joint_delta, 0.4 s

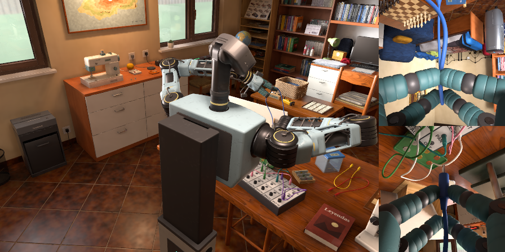R joints 100 38 -116 120 53 -38 -32, 470 -2 1019, 43 49 -76, -71 71 6, 5, tips 19 -8 131, 19 13 131, -19 5 130, -19 -5 130. L joints 115 53 -97 123 -104 40 130, 513 31 1261, 62 -61 -49, 70 71 0, 0, tips 19 4 109, 19 -7 110, -19 -6 129, -19 7 129. Torso joints 780. Base. Camera -648 -511 1730, 65 60 -47, 68 -73 0

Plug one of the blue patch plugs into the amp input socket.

R379321539413331406642495t500515493i500475487m500480488r500520488 L469636482630449487499500t500486488i500521478m500503499r500496499 B500500500
